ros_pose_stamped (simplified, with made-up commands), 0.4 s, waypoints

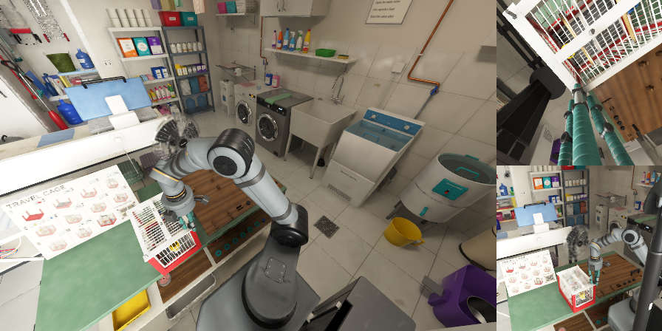R 427 86 213, 0 0 -100, 99 17 0, 31. Base. Camera 5 117 848, 59 -47 -66, -62 -78 0
pose: {position: {x: 0.4267, y: 0.0860, z: 0.2130}, orientation: {x: -0.645, y: -0.765, z: 0.000, w: 0.000}}
gripper: {position: 0.0312}
base: {forward: 0.0000, left: 0.0000, turn_left: 0.000}

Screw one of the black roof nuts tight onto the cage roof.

pose: {position: {x: 0.4272, y: 0.0866, z: 0.2130}, orientation: {x: -0.245, y: -0.969, z: -0.001, w: 0.000}}
